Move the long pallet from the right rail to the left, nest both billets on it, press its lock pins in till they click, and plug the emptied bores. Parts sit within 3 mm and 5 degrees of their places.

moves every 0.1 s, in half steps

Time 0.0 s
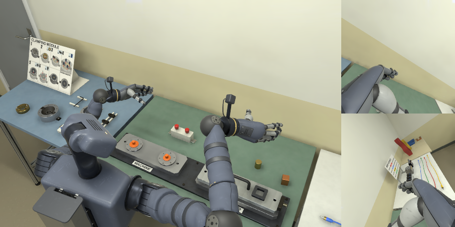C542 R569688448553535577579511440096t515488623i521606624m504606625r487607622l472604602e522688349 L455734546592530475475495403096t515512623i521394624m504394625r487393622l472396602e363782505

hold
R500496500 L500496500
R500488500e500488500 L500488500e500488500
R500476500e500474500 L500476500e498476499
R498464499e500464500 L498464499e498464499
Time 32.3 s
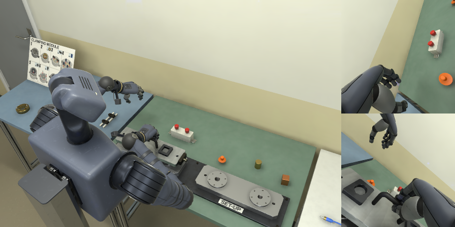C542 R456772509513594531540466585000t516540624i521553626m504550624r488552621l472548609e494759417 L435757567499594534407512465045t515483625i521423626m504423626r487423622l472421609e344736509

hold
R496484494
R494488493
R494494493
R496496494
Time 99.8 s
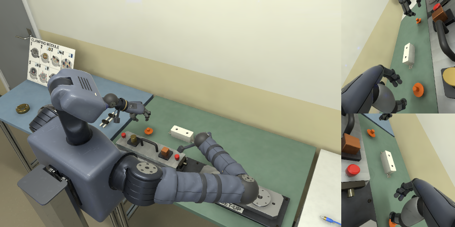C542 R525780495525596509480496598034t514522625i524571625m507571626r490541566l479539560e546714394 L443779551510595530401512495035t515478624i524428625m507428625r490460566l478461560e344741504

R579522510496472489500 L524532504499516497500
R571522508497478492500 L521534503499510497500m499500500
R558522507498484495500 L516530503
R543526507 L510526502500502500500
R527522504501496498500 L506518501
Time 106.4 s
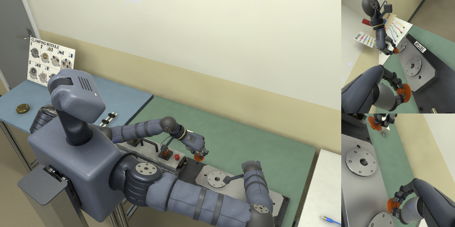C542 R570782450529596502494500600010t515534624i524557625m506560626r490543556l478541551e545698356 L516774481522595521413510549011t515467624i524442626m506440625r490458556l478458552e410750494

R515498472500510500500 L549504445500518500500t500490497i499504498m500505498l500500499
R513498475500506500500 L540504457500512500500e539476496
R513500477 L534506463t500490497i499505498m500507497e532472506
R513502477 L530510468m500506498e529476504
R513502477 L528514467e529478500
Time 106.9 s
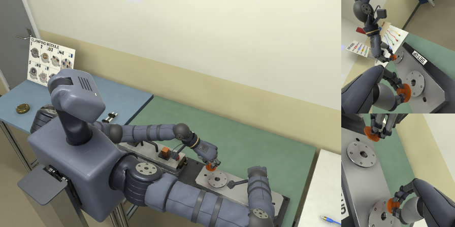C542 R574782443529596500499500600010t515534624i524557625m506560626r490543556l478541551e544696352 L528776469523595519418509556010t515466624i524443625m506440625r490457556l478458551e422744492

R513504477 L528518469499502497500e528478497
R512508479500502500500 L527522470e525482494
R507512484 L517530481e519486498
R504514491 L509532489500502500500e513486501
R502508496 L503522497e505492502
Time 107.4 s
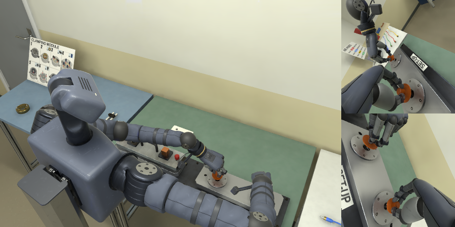C542 R577784438529596500500500600010t515534624i524557625m506560626r490543556l478541551e543696350 L534784462524595519419509558010t515466624i524443625m506440625r490457556l478458551e428739491

hold
hold
hold
hold
R500502500
R500506500502500501500 L499500502497500501500e502490510
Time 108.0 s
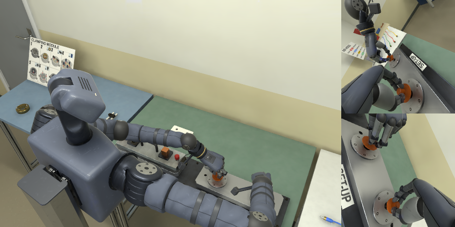C542 R577785438529596500500500600010t515534624i524557625m506560626r490543556l478541551e543696350 L534784462525595518419510558010t515466624i524443625m506440625r490457556l478458551e428738491

R498508499 Le503486512
R498508499 L499500502497500501500e502488510
R500508500 L497504501e502490510
R500508500 L497508501e503490508
R498510499 L500512500e502492505
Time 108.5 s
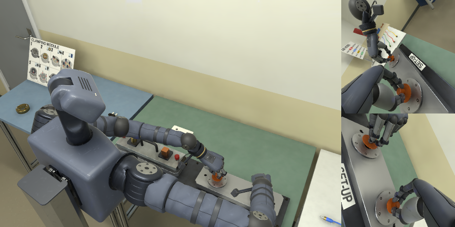C542 R577787438528596501500499600010t515534624i524557625m506560626r490543556l478541551e543697351 L534786463524596517419510558010t515466624i524443625m506440625r490457556l478458551e428735494

R498512499 L500514500e503492503
R500512500 L498516499e504494502
R499510502 L500516500e504496502
L500510500e502498501
hold
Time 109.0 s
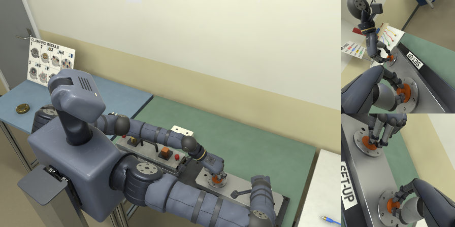C542 R577790438528596501500499600010t515534624i524557625m506560625r490543556l478541551e544698352 L534789463524596517419510558010t515466624i524443625m506440625r490457556l478458551e429734495

Li499504499m500507497
hold
Rt500508498i499496499m500495498 Lt500492498i500503499m500505498
Rt500503499i500499499m500498499 Lt500497499i500501499m500502499
Rt500499500i500501500m500501500 Lt500501500i500499500m500499500
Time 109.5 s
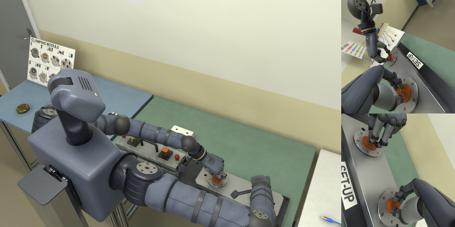C542 R577790438528596501500499600010t515533624i524557625m506560626r490543556l478541551e544698352 L534789463524596517419510558011t515466624i524443625m506440625r490457556l478458551e429734495

Rt500498500i500502500m500502500 Lt500502500i500498500m500498500
Rt500497500i500503500m500503500 Lt500503500i500497500m500497500
Rt500496500i500504500m500504500 Lt500504500i500496500m500496500
Rt500493500i500509500m500507500r500500503l500500503 Lt500506500i500491500m500493500r500502504l501502504
Rt500495500r500499504l500499503 Lt500505500m500495500r500501504l500501503
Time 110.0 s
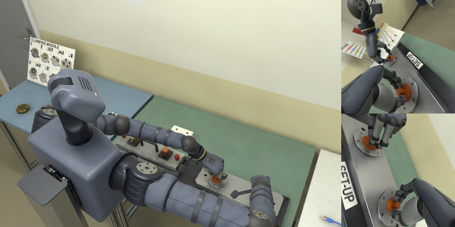C542 R577790438528596501500499600021t515528624i524563625m506565626r490543556l478541551e544698352 L534789463524596517419510558021t515471624i524437625m507434625r490458557l478459551e429734495

Rr500498507l501498506 Lr500502507l501502506
Ri500502500r500499504l500499504 Ll500501503
R500498500r500500504l500500503 L500496500r500500503l500500503
R500482500r500500502l500500502 L500482500r500500502l500500502
R501464498r500500502 L499464502r500500502e504476520
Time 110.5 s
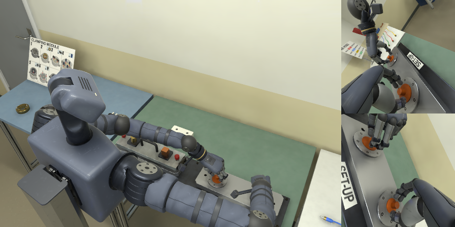C542 R577788438528596501500499600029t515525624i524568625m506569626r490541564l478540558e544697351 L534788463524596517419510558028t515475624i524432625m507431625r490459564l478460557e429733495

R503450497r500500502 L495450502t500501500e503460532
R509440495t500496500i500504500m500504500r500500502l500500501 L489440506t500505500i500495500m500495500r500500502l501500501e498464534
R518430490t500488500i500512500m500512500r500499501 L479432512t500512500i500488500m500488500e488470536
R528424482t500496500i500504500m500503500 L470424517t500504500i500496500m500496500l501500501e479470541
R533422480t500491500i500508500m500508500l501499501 L465424519t500509500i500491500m500492500e476468542
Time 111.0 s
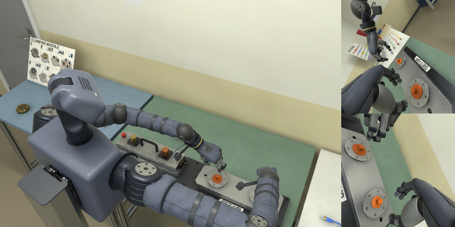C542 R581771435529596501500499600044t515517624i524577625m506577626r490540566l478540559e541692344 L530771465524596517419510558045t515483624i524423625m507423625r490459566l479461559e427724505

R533428480t500497500i500502500m500502499 L465428519t500503500i500497500m500497500e475468539
R527442484t500489500i500511500m500511499 L472442518t500512500i500489500m500489500
R520458489t500485500i500516500m500515500 L481458513t500515500i500486500m500485500
R511480494i500514500m500514500 L490480507
hold
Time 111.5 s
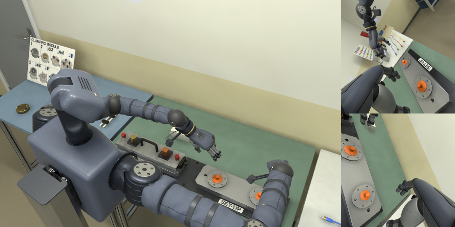C542 R588757432528596501499499600075t514502625i524593626m506592625r490540566l479539560e539689341 L523757469524596517419510558075t515498624i524408625m507407626r490459566l479461559e422718512

L500500500
hold
hold
hold
hold
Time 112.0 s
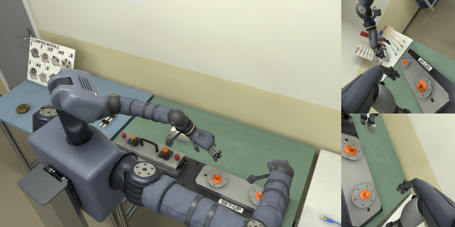C542 R588757431528596501500499600080t514500624i524594625m506594625r490540566l479539560e539689341 L523757469524596517419510558080t515501624i524406625m507405625r490459566l479461559e422718512

hold
hold
hold
hold
hold
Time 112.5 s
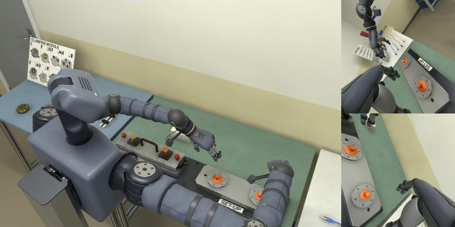C542 R588757431528596501500499600080t514500624i524594625m506594625r490540566l479539560e539689341 L523757469524596517419510558080t515501624i524406625m507405625r490459566l479461559e422718512

done
